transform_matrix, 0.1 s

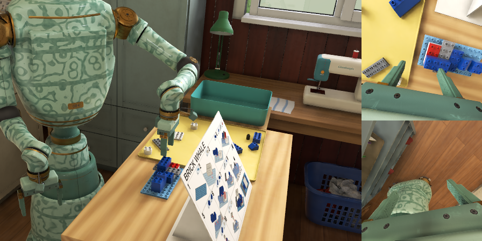R 358 -204 713, 0 0 -100, 0 -100 0, 110. L 454 227 887, 0 1 -100, 65 -76 0, 72. Base. Camera 1485 -445 1579, -74 52 -43, 55 84 7
right matrix: 1.000 0.000 -0.001 0.358 0.000 -1.000 0.001 -0.204 -0.001 -0.001 -1.000 0.713; gripper: 0.110
left matrix: 0.759 0.652 0.004 0.454 0.652 -0.759 0.007 0.227 0.008 -0.002 -1.000 0.887; gripper: 0.072
base: 0.000 0.000 0.000

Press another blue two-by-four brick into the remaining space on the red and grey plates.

right matrix: 1.000 0.000 0.000 0.358 0.000 -1.000 0.000 -0.203 0.000 0.000 -1.000 0.713
left matrix: 0.699 0.715 0.003 0.416 0.715 -0.699 0.007 0.271 0.008 -0.003 -1.000 0.894; gripper: 0.077
